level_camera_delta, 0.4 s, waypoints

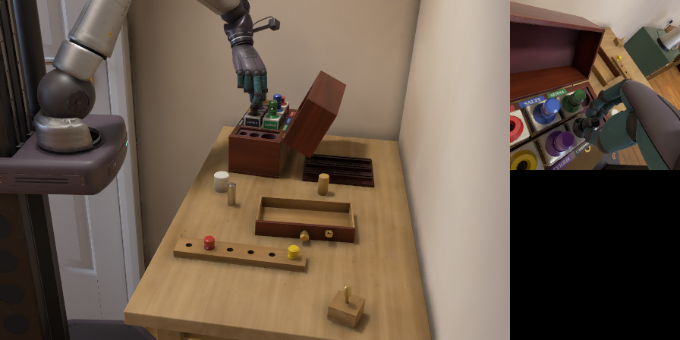R 15 496 1383, 2 100 -2, 36 -2 -93, 14, tips 15 31 124, 24 60 125, 6 61 126, -10 43 56, -22 42 51. Base. Camera 667, 1 45 89, 100 -3 0

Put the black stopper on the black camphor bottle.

R500504500500500500486t500508498i499496499m500496498r500500500l501499501 B500500500
